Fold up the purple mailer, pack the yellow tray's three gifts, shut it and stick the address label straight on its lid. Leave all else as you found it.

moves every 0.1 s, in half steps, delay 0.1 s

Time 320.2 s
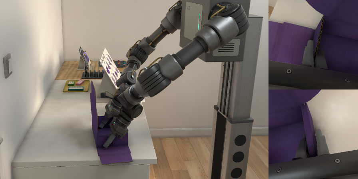C518 R456682655441580489478497597014e501606729 L466684604444582488478500598002e516591556

hold
R493542504502500507500
hold
hold
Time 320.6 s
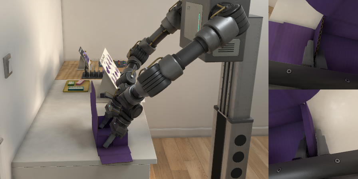C518 R456683655442581489478497597014e502606730 L466684604444582488478500598002e516591556

R493542502504500509493
hold
hold
hold
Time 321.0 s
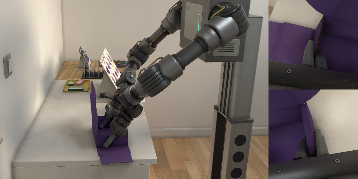C518 R456683655442581489478498597009e502606730 L466684604444582488478500598002e516591556

hold
hold
R493542504506500508497
hold
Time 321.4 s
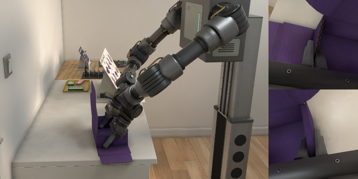C518 R456683655442581489478498597009e502606730 L466684604444582488478500598002e516591556

hold
R493544504504500509500
hold
hold
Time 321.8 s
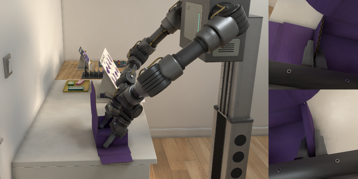C518 R456683655442581489478498598009e502606730 L466684604444582488478500598002e516591556

R493546504504500507500
hold
hold
R493546504504500507503
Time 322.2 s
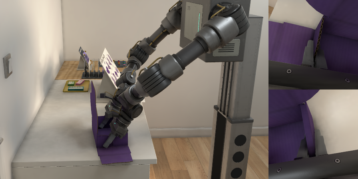C518 R456683655442581489478498598009e502606730 L466684604444582488478500598002e516591556

hold
hold
hold
hold
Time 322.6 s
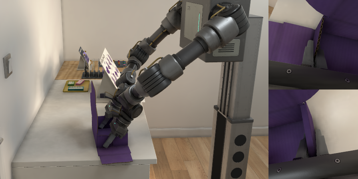C518 R456683655443581490479497598012e502607730 L466684604444582488478500598002e516591556

R493544502
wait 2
R494538500500498506496 L500518500501502496540
R496532499499498504500 L502512499502502494540
L508480500507502488540
R494530500 L515440498514502479538e500472454
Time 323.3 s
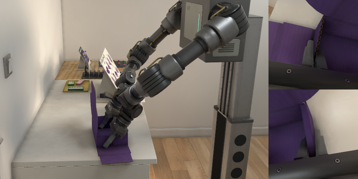C518 R456683655444582489478498598009e502607730 L467684604445583489479499598015e516591554

L514408495519500476500e493456448
L516410486517500476500e495454451
L518442455512500478500e508462438
L521478423507502483500e527470424
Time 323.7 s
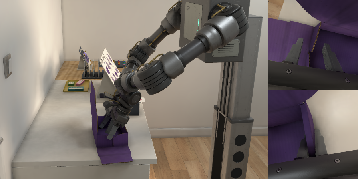C518 R456683655444582489478498598009e502607730 L472666600459591499478491597044e516582543

L524498403504502486500e542476414
L525500401504500486500e545476419
L525502401504500486500e548476422
L524506403503502488500e550476429
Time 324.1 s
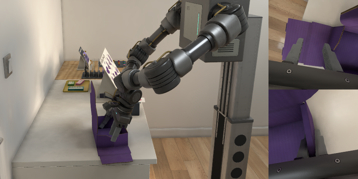C518 R456683655444582489478498598009e502607730 L478665580468595502478490597044e525577526

L522522409499502489500
L524542411494500490500
L521568431490500491500
L515580450485500494500
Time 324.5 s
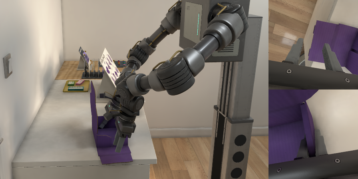C518 R456683655444582489478498598009e502607730 L484672562474596500478495597044e534577517

L507558475
L500526492
hold
hold
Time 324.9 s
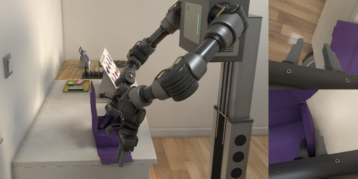C518 R456683655444582489478498598009e502607730 L485679559475597495478499598044e535581519

hold
hold
L494504500
hold
L494504500
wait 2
L495522503499500498500
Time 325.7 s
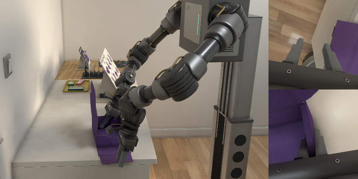C518 R456683655444582489478498598009e502607730 L485679559475597495478499598044e535581519

L495538505e491514516
L494540507
L493528504
L491518516
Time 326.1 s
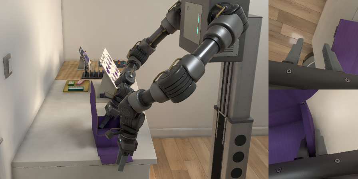C518 R456683655444582489478498598009e502607730 L485686560475597494478500598044e533584522

L489508524498500499500
L490504520
L494500509500500500500
L494490509510500503500
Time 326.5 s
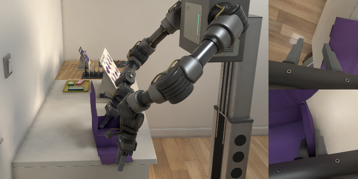C518 R456683655444582489478498598009e502607730 L484686563475597493478502598043e532585524

L493478511518500503500
L492472514522500504500
L489472518522500504500
L490476522522500504500
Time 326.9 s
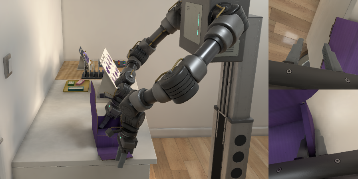C518 R456683655444582489478498598009e502607730 L484681564473596505478489597043e536582519

L488476528522500504500
L487478532522500504500
L486480538521500506500e509494488
L484490545515500504500
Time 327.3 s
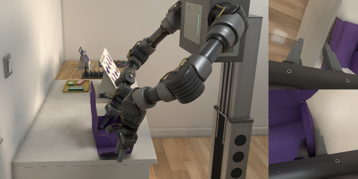C518 R456683655444582489478498598009e502607730 L483675570469593519478474594043e539581515

L482502553510500501500
L481514555502500499500
L485528548496500499500
L491542527483502495500
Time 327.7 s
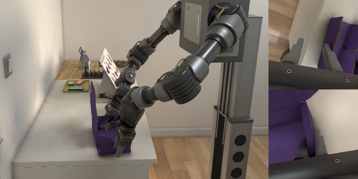C518 R456683655444582489478498598009e502607730 L480677578469593519478474594043e535584520

L494554513471502492500
L493556502461500490500
L493536504465500493500
L493512511485500496500e474502536
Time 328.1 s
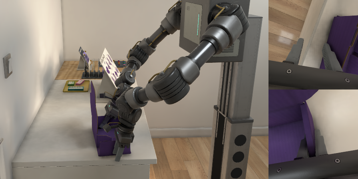C518 R456683655444582489478498598009e502607730 L480685578474597497478497597042e527588532

L494488515508500500500e501490490
L493472519526500505500e521484460
L491466527533500507500
L489468534537502508500
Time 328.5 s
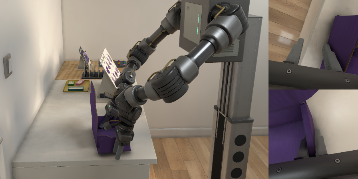C518 R456683655444582489478498598009e502607730 L480679581471595513478480595042e530585526

L487470542539502508500
L481474549542500507500
L474480551541500509500
L467482553540498513500
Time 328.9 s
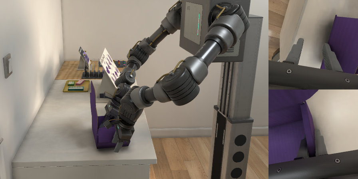C518 R456683655444582489478498598009e502607730 L478674588466587535480457588043e537586520

L463480552538496514500
L464484559537494516500
L464490565533494517500e511534520
L469496560510492511500
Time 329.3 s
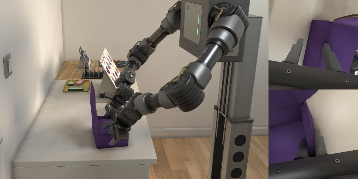C518 R456683655444582489479498598009e502607730 L471670600455571554483433573043e541592522

L472500550482492506500
L471508552466492503500
L477518533460492504500
L483524510458492503500
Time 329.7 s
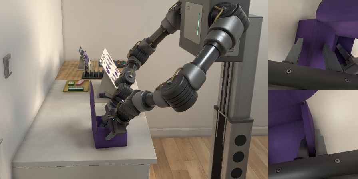C518 R456683656444582489479498598009e502607730 L468670608449579534481451585044e534594530

L485526500460494504500
L482534497460494504500e462508556
R497530497 L483538493458496503500e466508559
L484538491457496505500e472510559
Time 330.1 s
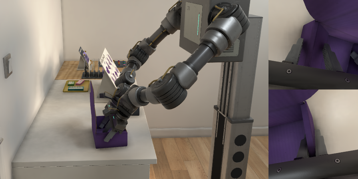C518 R456683656444582490479498598009e502607730 L466675607446583512479473594044e527595541

L487534486459498506500e477512556
L491526481464498503500
L491516479469498498500
L493512486482500497500
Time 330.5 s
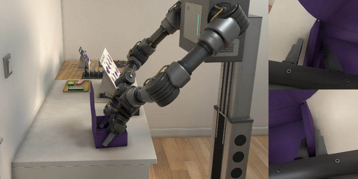C518 R456683656444582490479498598009e502607730 L464680604444582489478499598044e523598551

hold
L495506497498500499500
hold
hold
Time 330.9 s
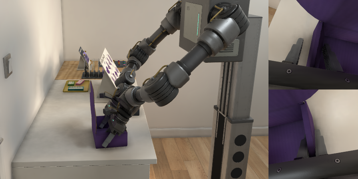C518 R456683656444582490479498598009e502607730 L464680604444582488478500598044e523598552

R497524497498496508500 L501502496498500501469
R497518497 L503500495497500503500
R497516497498498508500 L501500496497500505500
L496500491497498505500
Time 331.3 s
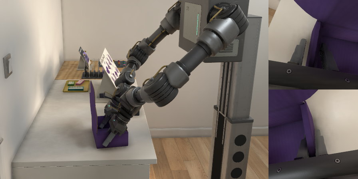C518 R456683655444582488478500597009e502607731 L465680604442580487479501598016e523598551

L497502489
L496506491
L496510491
L496514493496500501500
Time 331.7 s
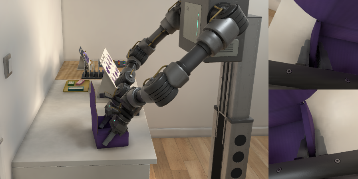C518 R456683655444582488477499597009e502607731 L465681604442580487478501598015e523598551

L496522491
L496534491496500501500
L496544491494500500500
L496552493
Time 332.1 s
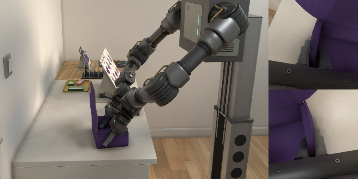C518 R456683655444582488478499597009e502607730 L465682603442580484477503597015e523599553

R496516501 L496548493496502501497
hold
L494544492
hold
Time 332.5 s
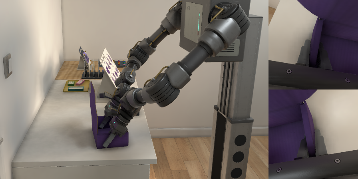C518 R456683655444582488478500597009e502607730 L466683604444582485478503597014e524600554

hold
hold
L494542490496502507493
L495542488e489494511
L495542488
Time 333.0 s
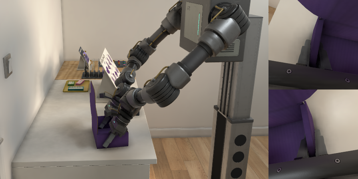C518 R456683655444582488478500598009e502607730 L466683603445582485477502597011e524599553

hold
hold
L495542488492502506496
L494542490492502508504
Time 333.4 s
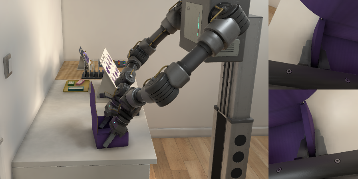C518 R456683655444582488478500598009e502607730 L466683603445582486477502597009e523599553

hold
hold
hold
hold
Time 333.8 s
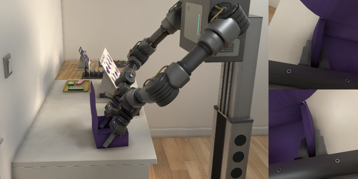C518 R456683655444582488478500598009e502607730 L466683603445582486477502597009e523599553

L494542492494502507510
L494542492494502507503
hold
L491540494
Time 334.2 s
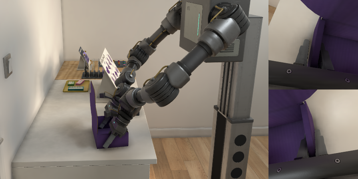C518 R456683655444582488478500598009e502607730 L466683603445583486478503597012e523599553

hold
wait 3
R496512499501500504500 L491540494495500511522
R496508499501500502500 L493532494497500510500
R496506501 L502496499501500504500
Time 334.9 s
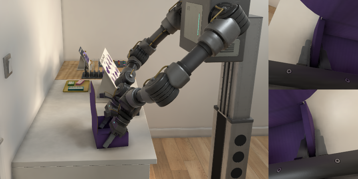C518 R456683655445583488478500598010e503607730 L466683603445582486478503598022e523599553

L511452505506500500500e512496470
R496506501 L525418509518502494500e522496456
L535400507526504488500e527496451
L544404491526512488500e528488441
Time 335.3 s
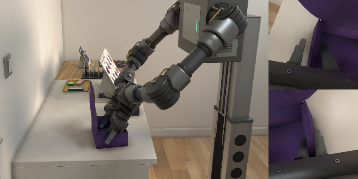C518 R456683655445583488478499598009e503607731 L470673604450586493478495598034e528600545

L542402474520520493500
R499508504499496504500 L537414456512528501500
R500506508499490504500 L531420446505534512500
R501506519501484504500 L530426444502536517500
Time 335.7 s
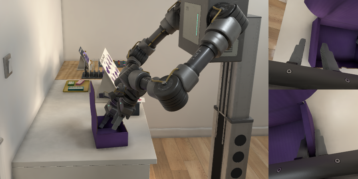C518 R456683655445583487477500597009e502606732 L478654598453587511493484598034e535593528

R501506525501476504500 L529424446501538519500
R502506532499470504500e484466543 L529424448502538517500
R501506533499466504500 L529426446502538517500
R501506533499464504500 L527428445501536519500
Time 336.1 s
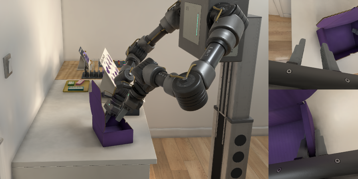C518 R457683661448582477459500591009e500600740 L485636585446580527525484596034e550583509

R504506532499462504500 L527432447502534517500
R505506528499466504500 L519456468501522511500
R505506526499470504500
R506506518499478504500 L497500503502502501500
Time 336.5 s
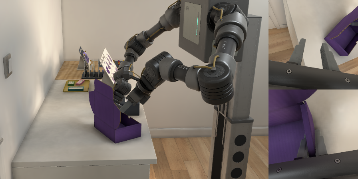C518 R458683666454582467441500581009e499595748 L490626577445575536541487590034e562575500

R501508513499486504500
R501508504499492504500 L498502501500500500500
hold
R499506502 L500502500
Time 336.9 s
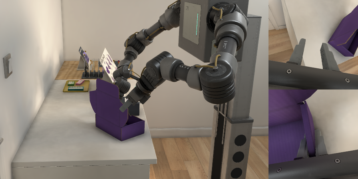C518 R458683668457583464435499576009e499594750 L489626578445575537542486590034e562575500

hold
hold
hold
L502500501
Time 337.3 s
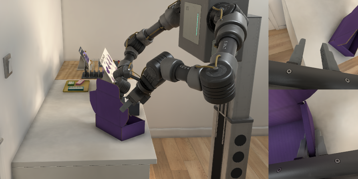C518 R458683668457582464435499576009e499594750 L489626578445575537542486590034e562575500

L504500501
hold
hold
R499506502498498501540
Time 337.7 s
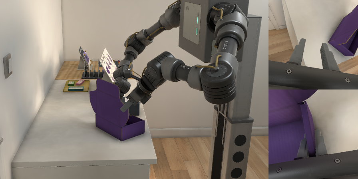C518 R458683668457582464435499576009e499594750 L490626577445575537542486590034e563575500

R499506502498498501540
R499506502497498503540
R500508500499498504538
hold
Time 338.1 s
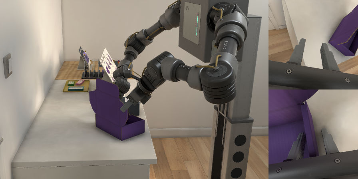C518 R458683668456582463434499575051e499594750 L490626578445575537542486590034e563575500

hold
hold
R503482505498500499500e496486514
R507440512497500497500e489464532
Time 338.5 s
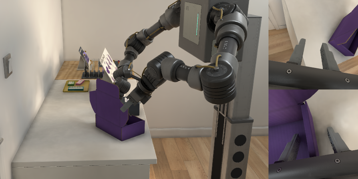C518 R458682669457583464434499575060e499593750 L490627578445575537542486590034e563575500

R512404518498500491500e484442543
R517394523500500484500e479430540 L502498501
R517396523500498484500e475426533
R512398524502494486500
